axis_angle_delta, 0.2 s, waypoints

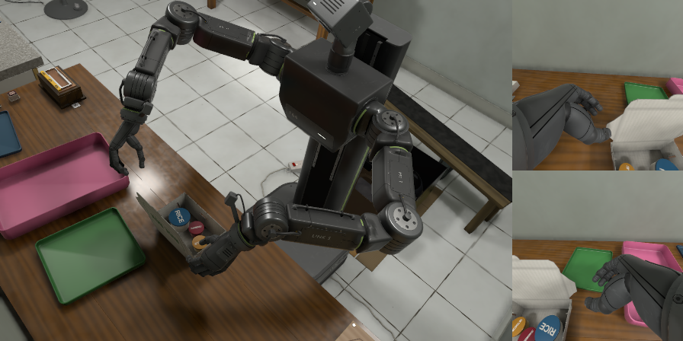R 634 -156 178, 4 61 -79, 94 -28 -17, 29, tips 13 20 104, 18 60 105, 3 61 105, -10 62 102, -23 64 92. L 655 127 163, 9 -68 -73, -94 -29 16, 32, tips 12 -17 105, 18 -62 106, 3 -62 105, -10 -62 102, -23 -64 92. Base. Camera 927 499 994, -49 -42 -76, -72 69 9

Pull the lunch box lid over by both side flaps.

right position: 3.0 3.3 -1.5; rotation: 0.87 -0.30 0.39 6.5; gripper: 3.1; thumb: 0.0 -0.2 0.0; index: 0.0 0.1 0.0; middle: 0.0 0.0 0.0; ring: 0.0 0.1 0.0; little: 0.0 0.0 0.0
left position: 0.0 -0.2 -0.1; rotation: -0.24 -0.49 -0.84 0.7; gripper: 3.2; thumb: 0.0 0.0 0.0; index: 0.0 0.0 0.0; ring: 0.0 0.0 0.0; little: 0.0 0.0 0.0
base: 0.0 0.0 -0.1
